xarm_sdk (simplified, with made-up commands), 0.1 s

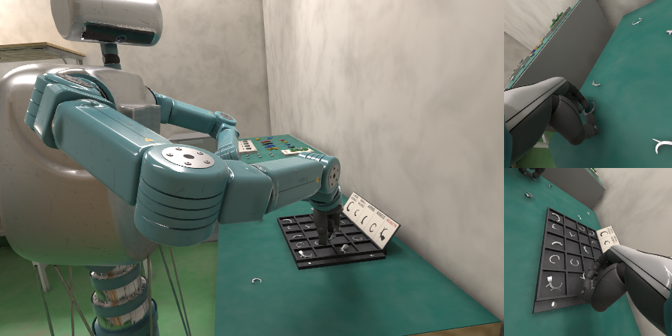R 541 -168 36, -1 1 -100, 60 80 0, 0, tips 18 38 106, 19 53 107, 7 44 65. L 400 201 1, 0 0 -100, -47 -88 0, 5, tips 18 -32 106, 18 -62 108, 6 -43 74. Base. Camera 338 -770 372, 7 97 -23, 99 -9 -8
right.set_servo_cartesian([541.0, -168.2, 36.2, 179.9, -0.5, 142.9])
right.set_gripper_position(0)
right.move_thumb(17.7, 38.1, 105.7)
right.move_index(19.0, 52.7, 107.5)
right.move_middle(6.8, 44.1, 64.8)
left.set_servo_cartesian([399.9, 200.6, 0.9, -179.9, -0.1, -28.0])
left.set_gripper_position(45)
left.move_thumb(17.8, -32.4, 106.4)
left.move_index(18.1, -61.5, 108.3)
left.move_middle(6.1, -43.4, 74.2)
base.move(0.0, 0.0, 0.0)

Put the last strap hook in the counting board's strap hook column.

right.set_servo_cartesian([591.8, -168.3, 30.3, 179.8, -0.2, 142.8])
right.set_gripper_position(4)
right.move_thumb(18.5, 40.6, 104.6)
right.move_index(19.4, 49.1, 105.3)
right.move_middle(6.8, 44.2, 65.0)
left.set_servo_cartesian([399.8, 200.7, -4.6, -179.9, -0.1, -28.0])
left.set_gripper_position(46)
left.move_thumb(17.9, -32.5, 106.4)
left.move_index(18.1, -60.8, 108.2)
left.move_middle(6.0, -43.7, 74.0)
base.move(0.0, 0.2, 0.0)
